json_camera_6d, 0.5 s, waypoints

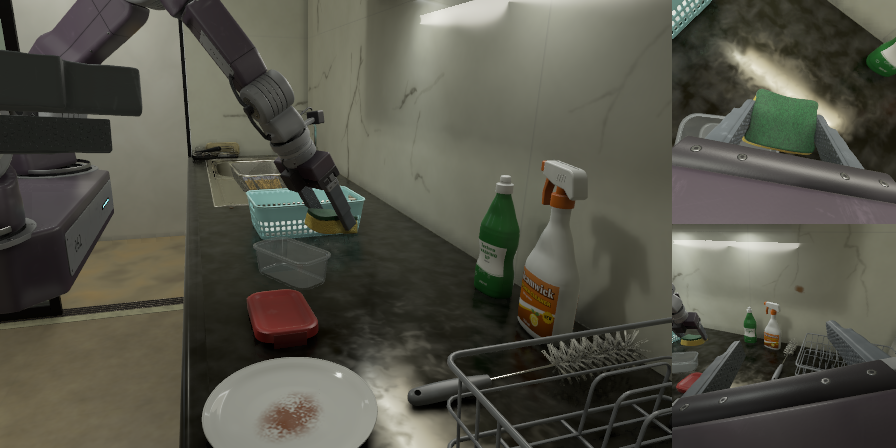R -148 -68 299, 84 -7 54, 54 -4 -84, 110. L -6 -13 896, 40 72 57, 66 21 -72, 76. Camera 377, 2 -96 -29
{"right": {"position": [-0.148, -0.068, 0.299], "rotation": [-0.083, -0.996, -0.008, 0.536, -0.038, -0.843], "gripper": 0.110}, "left": {"position": [-0.006, -0.013, 0.896], "rotation": [0.641, -0.659, 0.394, 0.658, 0.207, -0.724], "gripper": 0.076}}

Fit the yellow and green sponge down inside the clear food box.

{"right": {"position": [-0.149, -0.068, 0.299], "rotation": [-0.083, -0.997, -0.007, 0.536, -0.039, -0.844], "gripper": 0.110}, "left": {"position": [-0.084, 0.001, 0.925], "rotation": [0.624, -0.612, 0.486, 0.720, 0.209, -0.661], "gripper": 0.073}}
